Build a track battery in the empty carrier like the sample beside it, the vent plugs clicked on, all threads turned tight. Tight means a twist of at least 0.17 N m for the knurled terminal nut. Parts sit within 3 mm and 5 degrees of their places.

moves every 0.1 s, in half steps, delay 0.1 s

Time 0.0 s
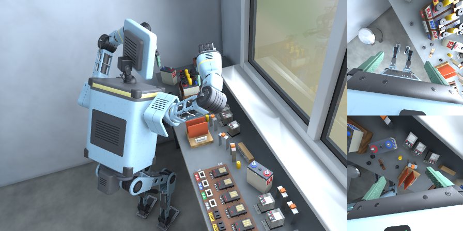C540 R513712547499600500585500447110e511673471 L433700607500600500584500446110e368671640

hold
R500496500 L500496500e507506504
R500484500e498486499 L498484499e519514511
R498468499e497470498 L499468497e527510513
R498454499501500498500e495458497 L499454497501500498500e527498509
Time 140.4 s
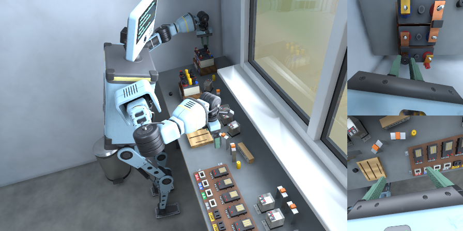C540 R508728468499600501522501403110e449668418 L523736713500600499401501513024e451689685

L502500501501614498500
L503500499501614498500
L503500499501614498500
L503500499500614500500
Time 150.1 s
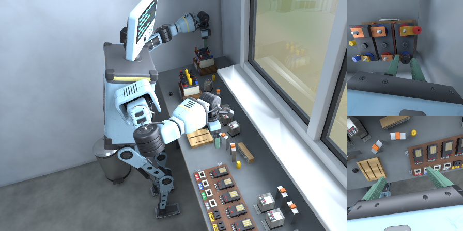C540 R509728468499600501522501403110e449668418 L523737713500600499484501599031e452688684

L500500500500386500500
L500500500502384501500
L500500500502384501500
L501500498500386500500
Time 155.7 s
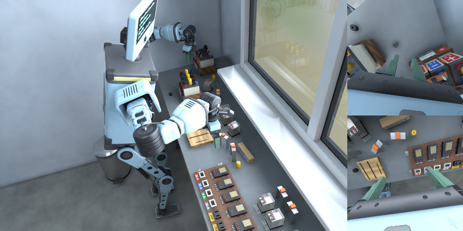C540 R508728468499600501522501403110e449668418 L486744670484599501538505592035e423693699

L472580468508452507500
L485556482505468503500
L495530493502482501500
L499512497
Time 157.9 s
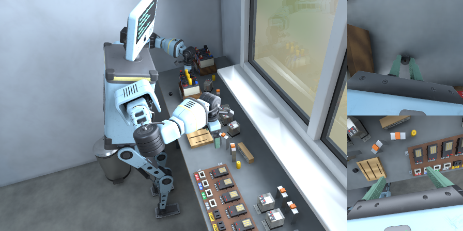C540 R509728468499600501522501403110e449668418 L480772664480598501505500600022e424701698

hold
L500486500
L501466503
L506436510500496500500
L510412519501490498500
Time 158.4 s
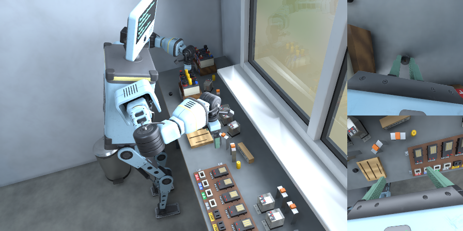C540 R509728468499600501522501403110e449668418 L480767664480598501505500600022e423699699

L517404530504470498500
L521410540506446494500
L528422548505426491500
L531432555505414491500
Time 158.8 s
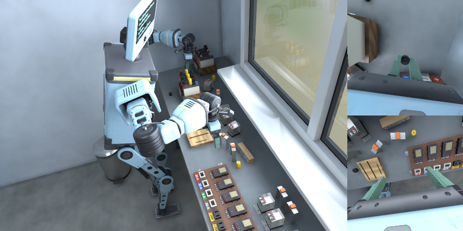C540 R509728468499600501522501403110e449668418 L484747672484599498475498597022e420693700

L533442560504410493500e492478502
L537448565502406492500e495478501
L538454567499406493500
L540460571498406496500
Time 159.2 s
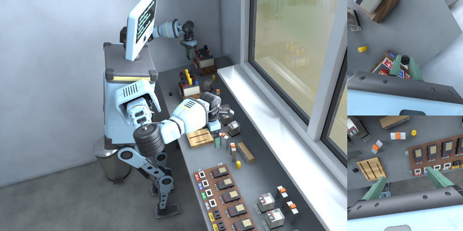C540 R508728468499600501522501403110e449668418 L492735685493599491419500559022e420689700

L542466572495408497500
L541476574494408499500
L540488571491412500500
L537500565491420500500
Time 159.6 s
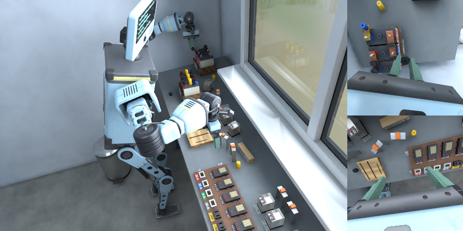C540 R508728468499600501522501403110e449668418 L501728701503599485400502493022e425688699

L526510547493440501500
L515512527496462500500
L507508511498482499500
hold
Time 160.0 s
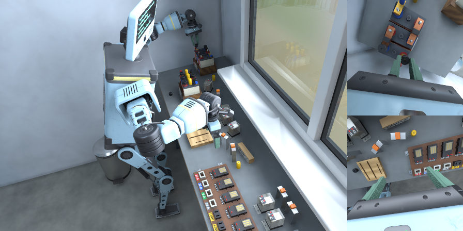C540 R509728468499600501522501403110e449668418 L506730709509598482410500456022e428688698

hold
hold
hold
L497504501
L497508501
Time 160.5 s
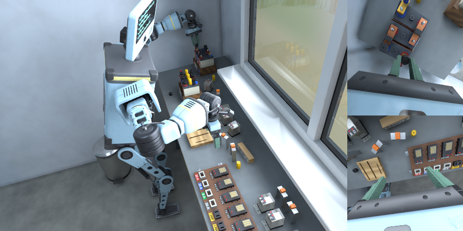C540 R509728468499600501522501403110e449668418 L506730709510598482411500455022e427689698

L499514502
L499518502
L499520502
L500520500
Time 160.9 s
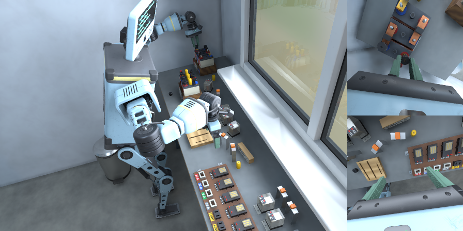C540 R509728468499600501522501403110e449668418 L506733710510598482411500455022e427690698

L500516500501500503500
L500510500
L500504500
hold
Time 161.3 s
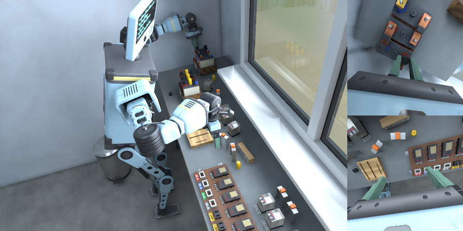C540 R508728468499600501522501403110e449668418 L506736710509598482411500455022e427691698

hold
hold
L499502502500500500510
L499502502500500500509
hold
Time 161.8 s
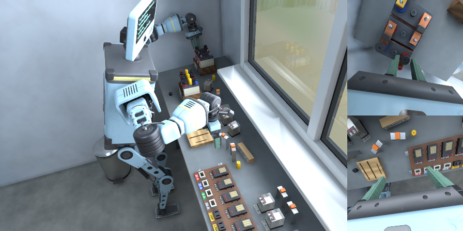C540 R508728468499600501522501403110e449668418 L506736710509598482411500455031e427691698

hold
L500498500502500501500
L500498500507500504500
L501498498516496509500
L501496498523492513500e509484496
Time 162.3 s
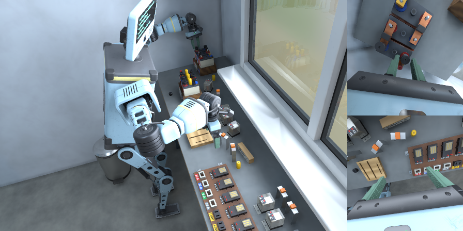C540 R508728468499600501522501403110e449668418 L506736710507599486411499454031e428690697

L501496498523474513500
L500498500513448510500
L500500500506430506500
L499502502502422501500
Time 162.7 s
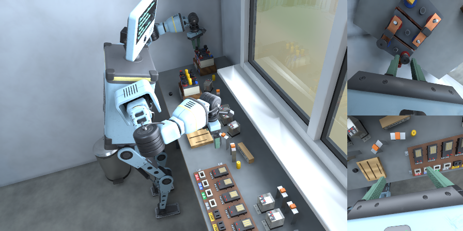C540 R509728468499600501522501403110e449668418 L506735710500600499427499431031e430688697

L500500500500428500500
L498500499500444500500
L500500500500466500500
hold
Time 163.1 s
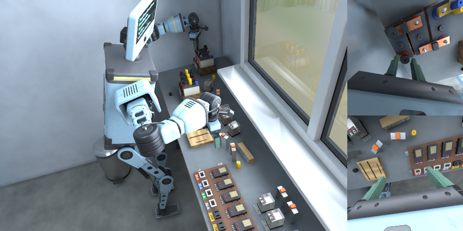C540 R508728468499600501522501403110e449668418 L506735710500600500463500407031e430689697

L500500500500498500469
hold
hold
hold
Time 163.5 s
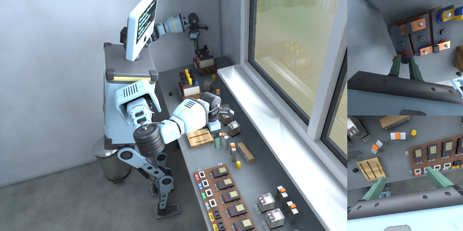C540 R509728468499600501522501403110e449668418 L506736710500600500469500405022e430689697

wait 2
L500502500500548500500
L500502500500596500500
L500502500500616500500
L500502500500616500500
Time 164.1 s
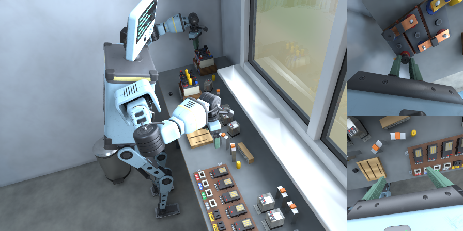C540 R508728468499600501522501403110e449668418 L506736710500600500430500428022e430689697

L500502500500618500500e497494501
L500502500500618500500
L500502500500618500500
L498502499500618500500
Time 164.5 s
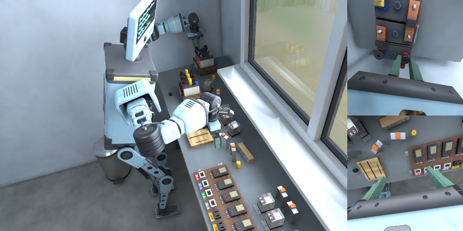C540 R508728468499600501522501403110e449668418 L506736710500600500400500508022e430688697

L498502499500616500500
L500502500499618502500
L500502500499616502500
L498502499500616500500
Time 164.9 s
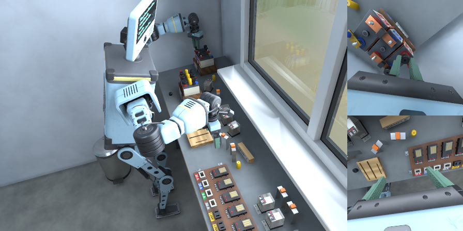C540 R508728468499600501522501403110e449668418 L506736710500600500442500581022e430689697

L498502499500618500500e499494502
L500502500500618500500
L500502500500618500500
L500504500500616500500
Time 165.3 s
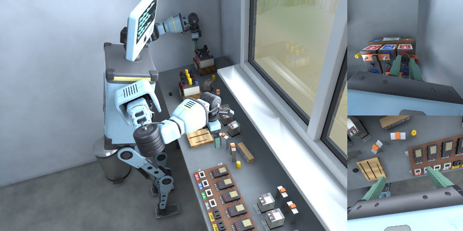C540 R508728468499600501522501403110e449668418 L506736710501600500525500597022e430688697

L500504500500618500500
L500504500500616500500
L500504500500616500500
L500504500500618500500
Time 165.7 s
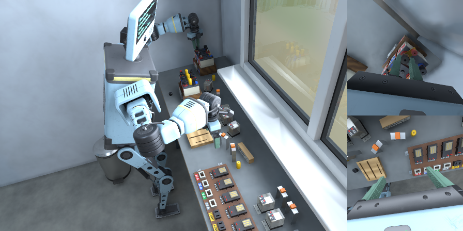C540 R508728468499600501522501403110e449668418 L506736710501600500585499552022e429688697

L500504500500618500500e500494500
L500504500500618500500
L500504500500616500500
L500504500500616500500
